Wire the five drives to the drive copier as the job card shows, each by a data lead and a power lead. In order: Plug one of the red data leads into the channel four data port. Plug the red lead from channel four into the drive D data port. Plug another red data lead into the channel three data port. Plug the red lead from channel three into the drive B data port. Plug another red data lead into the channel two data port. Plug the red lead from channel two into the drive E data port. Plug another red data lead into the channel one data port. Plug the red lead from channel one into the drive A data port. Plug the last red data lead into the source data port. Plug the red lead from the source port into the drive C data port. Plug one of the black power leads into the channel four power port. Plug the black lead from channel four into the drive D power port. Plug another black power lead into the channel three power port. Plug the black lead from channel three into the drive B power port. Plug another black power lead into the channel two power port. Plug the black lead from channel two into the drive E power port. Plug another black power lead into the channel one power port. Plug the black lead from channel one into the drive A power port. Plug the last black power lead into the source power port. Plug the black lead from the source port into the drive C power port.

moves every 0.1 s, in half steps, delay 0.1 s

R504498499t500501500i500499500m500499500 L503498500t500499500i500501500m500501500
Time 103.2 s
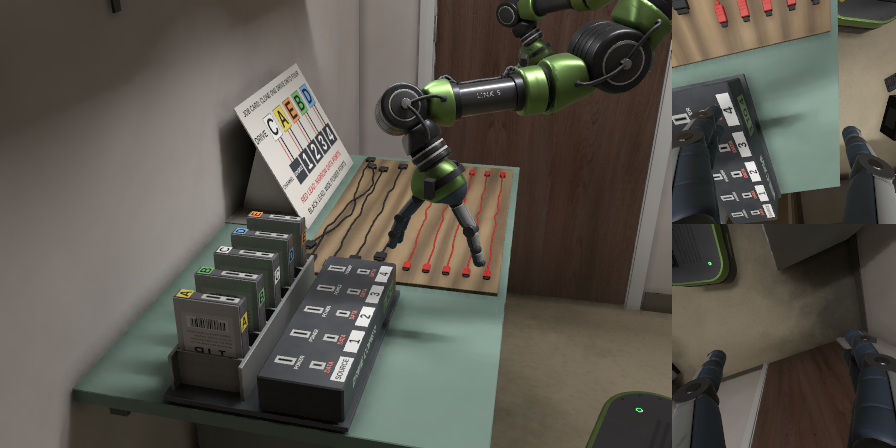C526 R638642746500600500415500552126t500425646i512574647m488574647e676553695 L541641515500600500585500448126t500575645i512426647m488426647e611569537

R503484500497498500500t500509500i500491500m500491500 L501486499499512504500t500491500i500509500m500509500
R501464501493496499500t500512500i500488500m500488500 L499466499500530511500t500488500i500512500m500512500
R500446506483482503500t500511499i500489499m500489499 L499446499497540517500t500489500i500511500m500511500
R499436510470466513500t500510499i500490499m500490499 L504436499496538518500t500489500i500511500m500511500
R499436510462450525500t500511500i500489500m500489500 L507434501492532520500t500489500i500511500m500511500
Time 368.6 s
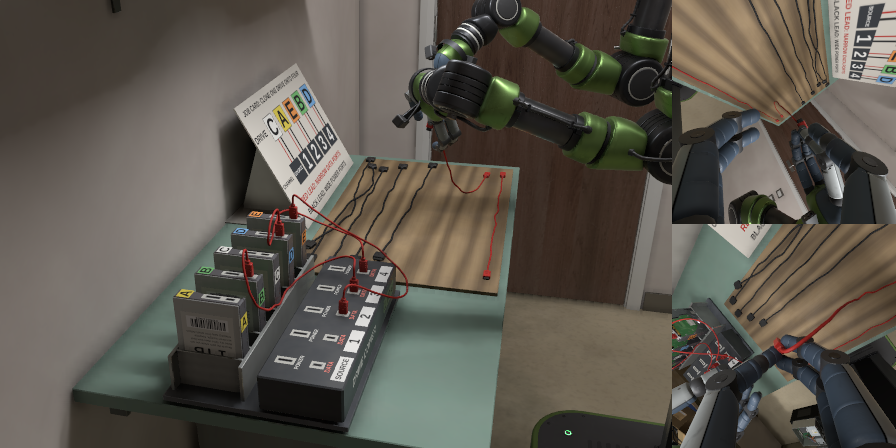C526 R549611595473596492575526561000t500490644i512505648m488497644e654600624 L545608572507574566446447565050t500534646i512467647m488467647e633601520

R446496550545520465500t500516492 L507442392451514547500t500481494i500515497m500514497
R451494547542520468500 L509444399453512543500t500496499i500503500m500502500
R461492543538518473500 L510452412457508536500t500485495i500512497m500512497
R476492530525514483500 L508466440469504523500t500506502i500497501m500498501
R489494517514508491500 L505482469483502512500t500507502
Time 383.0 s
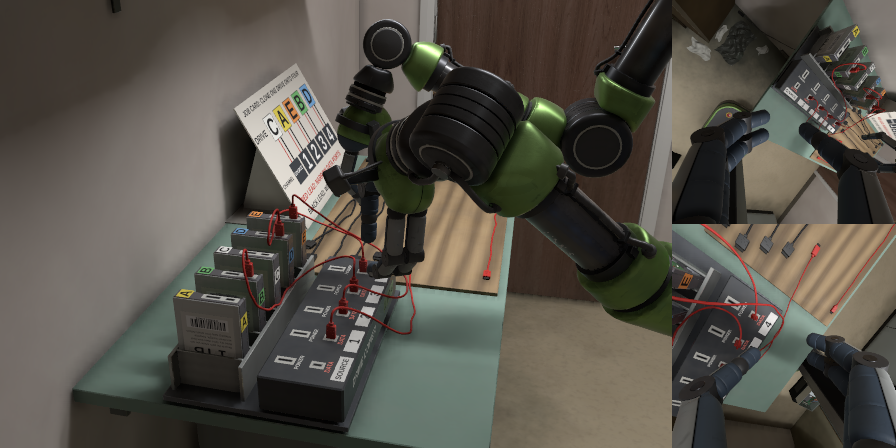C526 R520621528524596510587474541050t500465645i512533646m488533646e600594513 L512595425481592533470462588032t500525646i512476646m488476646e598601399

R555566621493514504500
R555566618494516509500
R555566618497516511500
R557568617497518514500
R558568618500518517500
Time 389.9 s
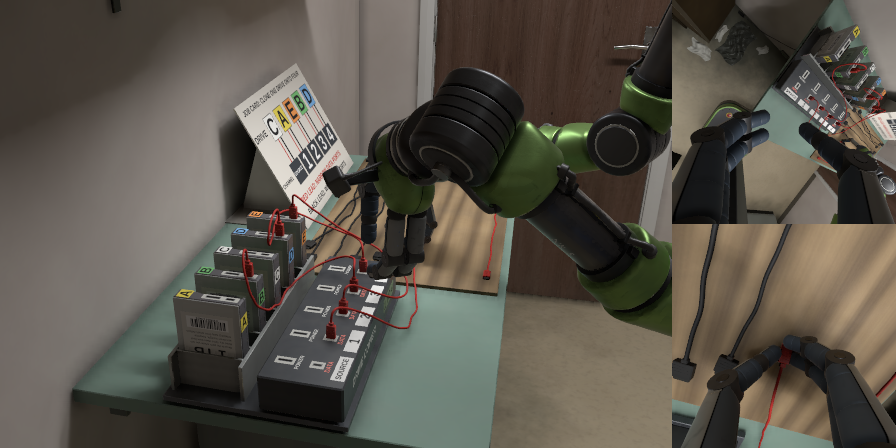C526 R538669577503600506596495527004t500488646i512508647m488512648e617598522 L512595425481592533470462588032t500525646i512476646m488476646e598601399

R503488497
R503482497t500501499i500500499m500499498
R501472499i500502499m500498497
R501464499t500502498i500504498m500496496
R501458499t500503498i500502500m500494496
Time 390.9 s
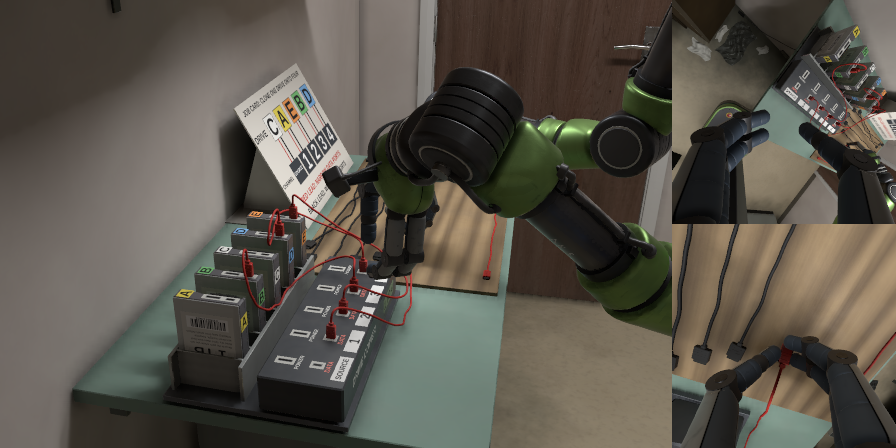C526 R538660576503600505596496527005t500488646i512508646m488512646e618598521 L512595425481592533470462588032t500525646i512476646m488476646e598601399

hold
R501466499 L509502537501506493500
R501434496499500501500 L517506578503512486500
R500414489493502504500 L523508614504516482500
R501414482487504507500 L526508631504516479500
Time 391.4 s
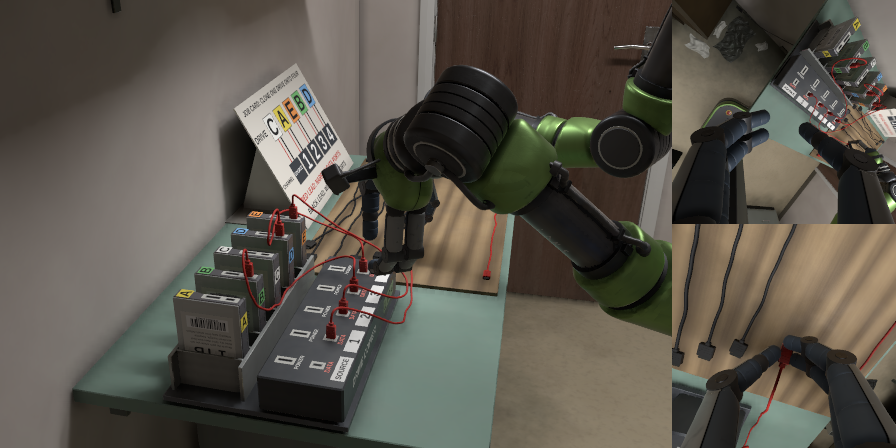C526 R538656576503600505596496527005t500488646i512508646m488512646e618598521 L513596430485593534471463588032t500525646i512476646m488476646e597601399

R500424472482506513500 L530508638504516479500
R499434463476506516500 L533508641504516482500
R499442455472506520500 L534508642503514486500
R499448452469506520500 L536508641501512487500
R499452449468506522500 L536508641500512492500
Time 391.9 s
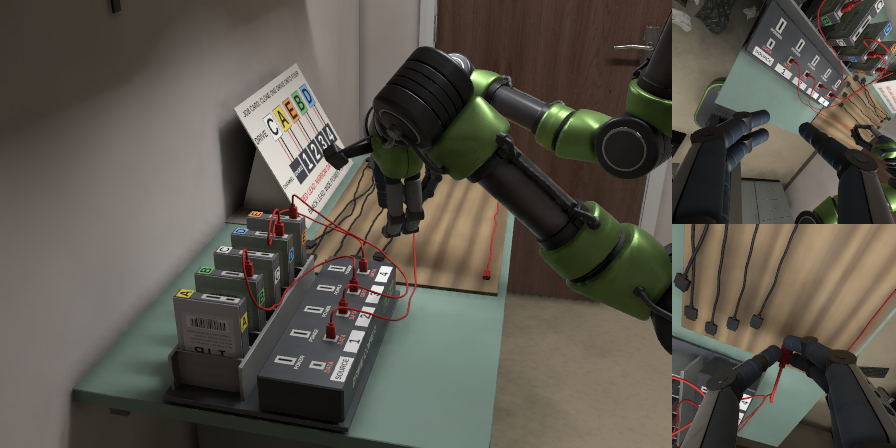C526 R537641570494600493597507523005t500488646i512508646m488512646e620599520 L519598457502593536476465591032t500525646i512476646m488476646e592600403

R501454448466506523500 L537506640500510494500
R501456445465504522500 L539506641501508499500
R501456445465504522500 L542506641501506501500
R501456445465504522500 L543506639500506506500
R503458445465504522500 L543506639502504510500
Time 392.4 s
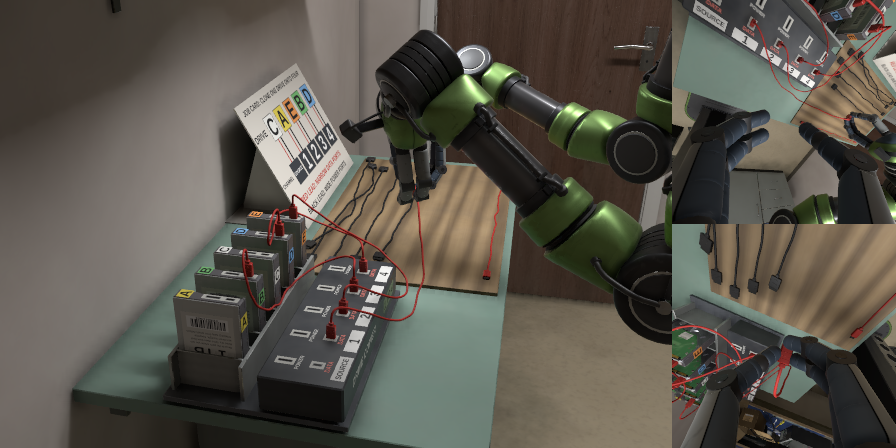C526 R537631559479593471595527515005t500488646i512508646m488512646e624600517 L526600486508593535481467593032t500525646i512476646m488476646e588599411

R503456445464504523500 L543504639502504513500
R503456445464502523500 L544504638503504517500
R503456445462502522500 L546502634503504520500
R504458448465502519500 L544502627505502521500
R504464453469502517500 L540500611506502523500
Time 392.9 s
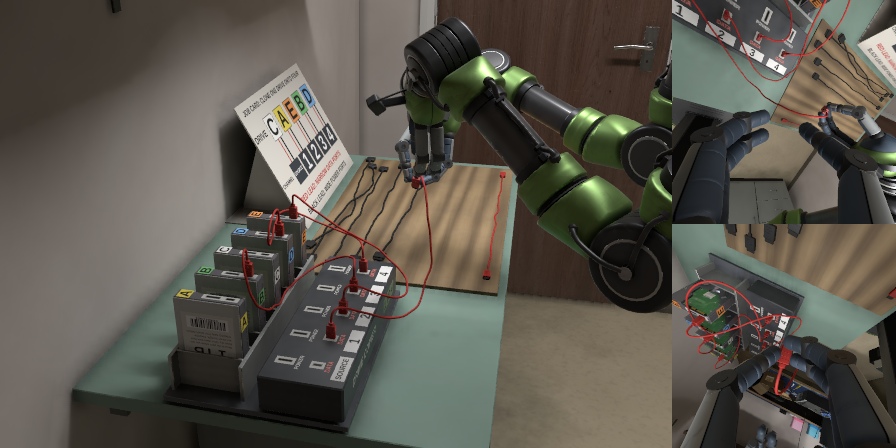C526 R536623548464579450590544504005t500488646i512508646m488512646e629601513 L535601514501594534487466593032t500525646i512476646m488476646e586596422

R504470462475502514500 L534502591505502521500
R504480473482500510500 L522500558
L513500527503500508500
L504498507
hold
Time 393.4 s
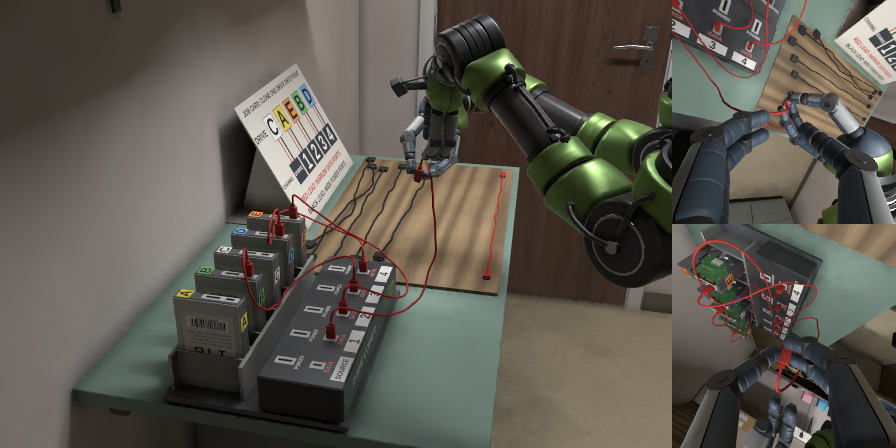C526 R537617541457566438585552496005t500488646i512508646m488512646e632601510 L541602532490593536492463593032t500525646i512476646m488476646e588595429

hold
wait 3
L501498496
hold
hold
L499520501501500501500
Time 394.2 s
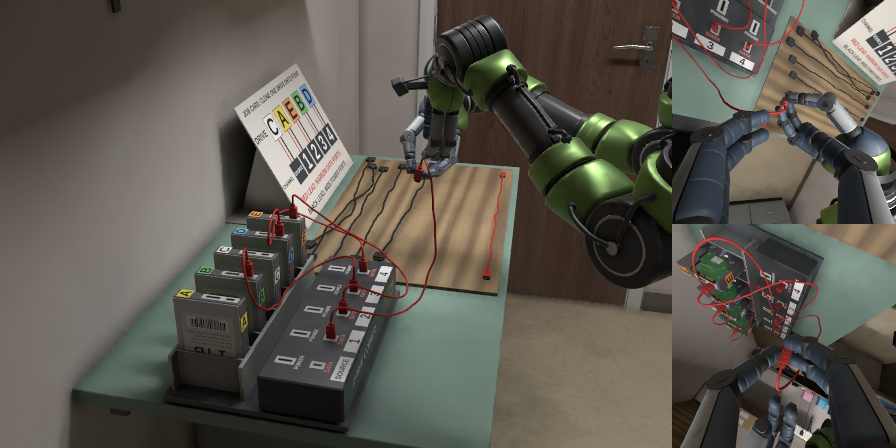C526 R537617541457565438585552495005t500488646i512508646m488512646e632601510 L540601532490592537492462592032t500525646i512476646m488476646e588595429

L496542510501500504500
L495560514503498506500
L493564516503498506500
L495556514
L496544510
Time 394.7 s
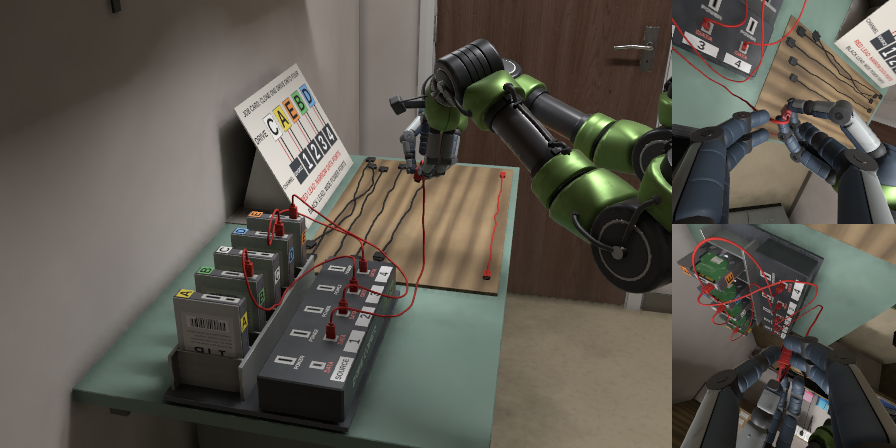C526 R537617541457565438585552495005t500488646i512508646m488512646e632601510 L539611535487592538492461592032t500525646i512476646m488476646e589595427

L497528506
L499518501
hold
L501502499
hold
